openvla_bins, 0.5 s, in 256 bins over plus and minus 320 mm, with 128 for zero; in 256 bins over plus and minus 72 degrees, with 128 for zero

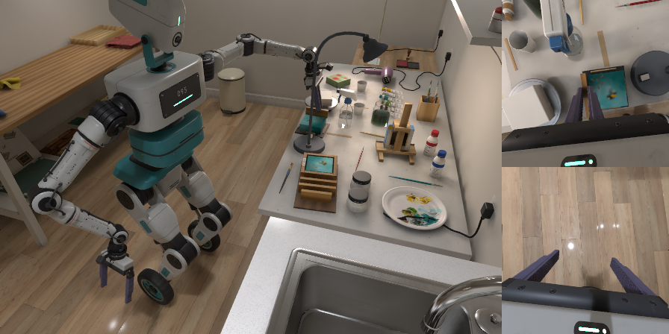R -530 489 1407, -15 93 33, -85 -30 43, 128. L 328 -287 1727, 25 83 50, -40 56 -73, 12. Base. Camera 1651, -2 -80 -60

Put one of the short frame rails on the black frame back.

128 128 128 128 128 128 255 128 134 132 128 129 129 1 128 128 128
